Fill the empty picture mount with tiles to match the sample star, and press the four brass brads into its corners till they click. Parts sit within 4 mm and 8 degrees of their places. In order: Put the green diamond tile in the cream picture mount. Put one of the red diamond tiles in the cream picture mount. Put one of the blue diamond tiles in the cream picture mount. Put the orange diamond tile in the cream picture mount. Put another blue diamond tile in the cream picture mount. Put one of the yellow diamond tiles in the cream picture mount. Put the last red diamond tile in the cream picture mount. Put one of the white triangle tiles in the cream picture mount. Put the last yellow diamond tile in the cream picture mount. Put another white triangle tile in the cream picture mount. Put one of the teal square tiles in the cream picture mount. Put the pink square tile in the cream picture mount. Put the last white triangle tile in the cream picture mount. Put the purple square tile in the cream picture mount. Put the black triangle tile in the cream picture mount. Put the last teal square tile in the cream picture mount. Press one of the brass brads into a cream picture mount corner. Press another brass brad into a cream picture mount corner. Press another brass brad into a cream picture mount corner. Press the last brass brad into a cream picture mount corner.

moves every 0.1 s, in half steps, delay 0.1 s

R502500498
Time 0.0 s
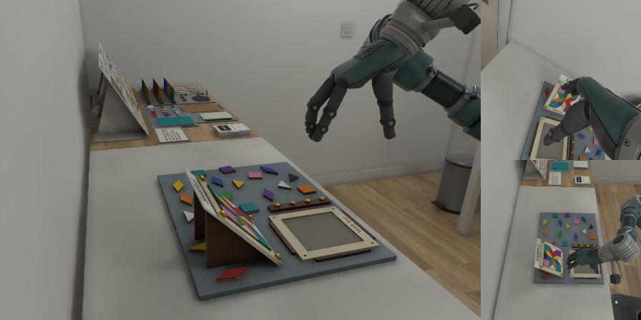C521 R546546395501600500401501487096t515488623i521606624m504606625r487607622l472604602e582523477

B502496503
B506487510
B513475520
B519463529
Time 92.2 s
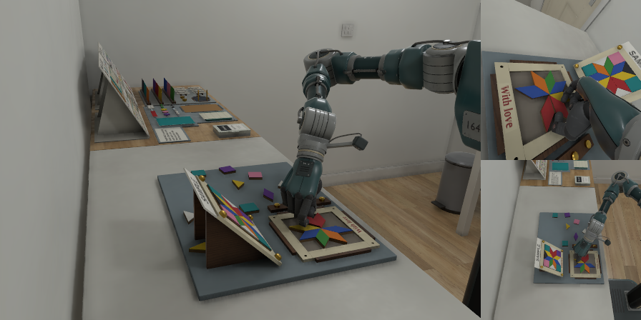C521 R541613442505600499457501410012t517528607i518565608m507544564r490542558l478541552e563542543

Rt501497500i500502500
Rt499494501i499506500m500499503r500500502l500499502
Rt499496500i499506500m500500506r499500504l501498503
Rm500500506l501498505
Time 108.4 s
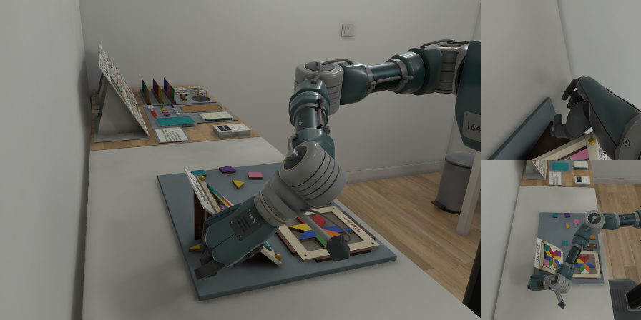C521 R498601384477582552418512444019t517523607i517571608m506544574r490540566l479539559e544539452

R502500501500500500500
hold
hold
R502500501
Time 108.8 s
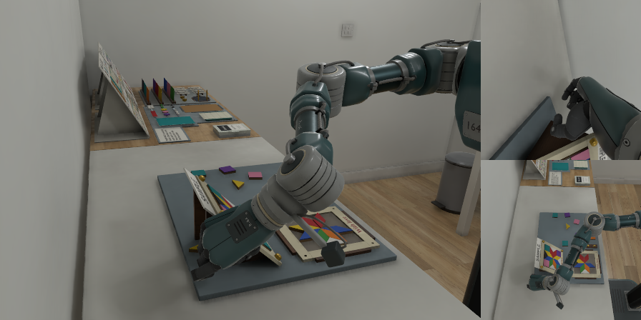C521 R497602385478581554416513447019t517523607i517571608m506544574r490540566l479539559e544540452

B500500501
R499498504500502500500 B500500502
R499498506 B500499504
R498498509500502500500 B500499505
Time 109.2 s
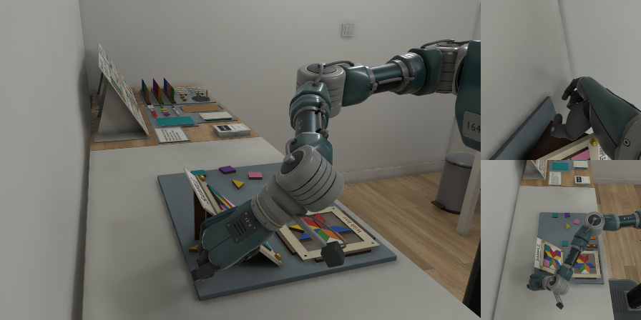C521 R497602385478581554416513447019t517523607i517571608m506544574r490540566l479539559e544540452

R497500513500502500500 B500499506
R495500515500504500500 B500499507
R495500515500504500500 B500499509
R494498518500504500500 B500498510
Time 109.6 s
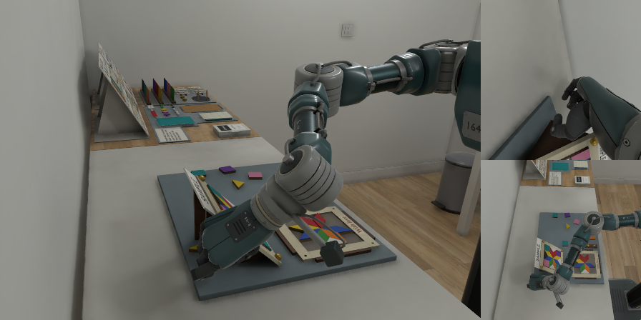C521 R496602385478581554416513447019t517523607i517571608m506544574r490540566l479539559e543540452

R494498520500504500500 B500498511
R492498522500506500500 B500498512
R490498524500506502500 B500498513
R490500526500506502500 B500498514
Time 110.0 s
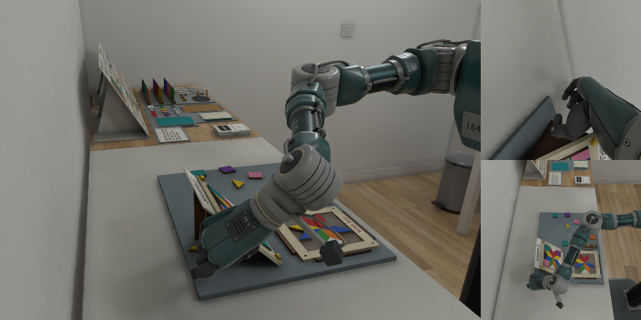C521 R496602385478581554416513447019t517523607i517571608m506544574r490540566l479539559e541540452

R490500528500506500500e493494519 B500498516
R490500530500506500500 B499497517
R488498532500506500500 B499497517
R486496534500508500500 B500497518
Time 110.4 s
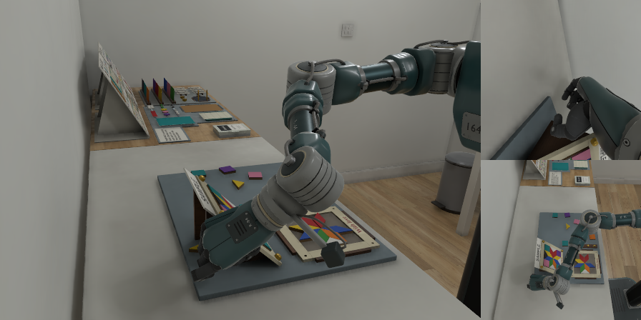C521 R497602385478581554416513447019t517523607i517571608m506544574r490540566l479539559e539539453

R486498534500508500500 B500497519
R485500534500508500500 B500497520
R485498537500508500500 B500497521
R485498539500508500500 B500497522
